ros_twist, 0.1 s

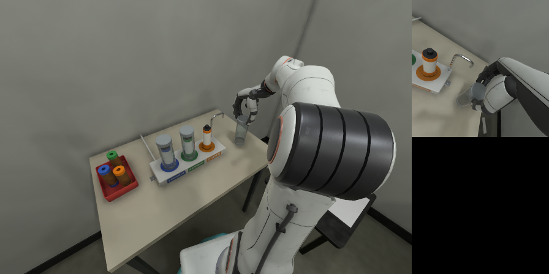R 574 -220 169, -1 0 -100, 98 19 -1, 52, tips 21 30 176, 34 102 178, 8 104 178, -14 57 89, -30 57 79. Camera 22 132 609, 72 -21 -67, -28 -96 0

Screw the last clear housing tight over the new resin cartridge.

twist: {linear: {x: 0.001, y: 0.006, z: 0.170}, angular: {x: 0.00, y: 0.00, z: 0.32}}
gripper: {position: 0.037}
thumb: {thumb_x: 0.000, thumb_y: 0.000, thumb_z: 0.000}
index: {index_x: 0.000, index_y: 0.000, index_z: 0.000}
middle: {middle_x: 0.000, middle_y: 0.000, middle_z: 0.000}
ring: {ring_x: 0.001, ring_y: 0.005, ring_z: -0.012}
little: {little_x: -0.003, little_y: 0.007, little_z: -0.018}
